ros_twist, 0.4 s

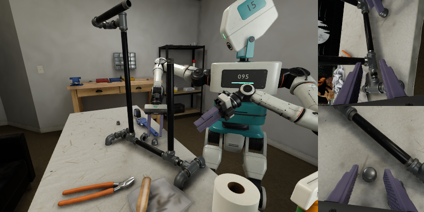R 363 -408 55, 54 17 -82, 30 -95 0, 54. L 395 -170 150, 45 -69 -56, -62 22 -76, 37. Camera 1054 -62 424, -88 -40 -26, -41 91 -2

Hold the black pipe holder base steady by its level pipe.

right_twist: {linear: {x: 0.017, y: 0.007, z: -0.068}, angular: {x: 0.00, y: 0.00, z: 0.00}}
right_gripper: {position: 0.054}
left_twist: {linear: {x: 0.000, y: 0.000, z: 0.000}, angular: {x: 0.00, y: 0.00, z: 0.00}}
left_gripper: {position: 0.037}
